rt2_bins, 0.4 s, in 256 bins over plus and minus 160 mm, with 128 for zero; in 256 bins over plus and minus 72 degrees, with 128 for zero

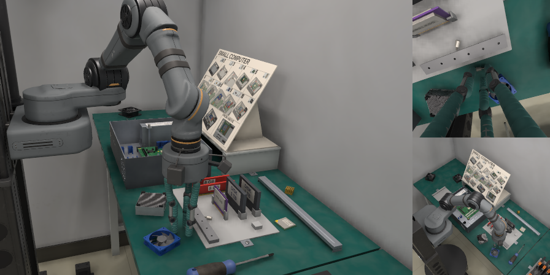R 327 -367 14, 0 -1 -100, 40 -92 0, 24. Base. Camera 104 -1002 491, 37 86 -35, 93 -37 5

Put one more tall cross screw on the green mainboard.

0 128 128 130 128 128 128 216 128 128 128
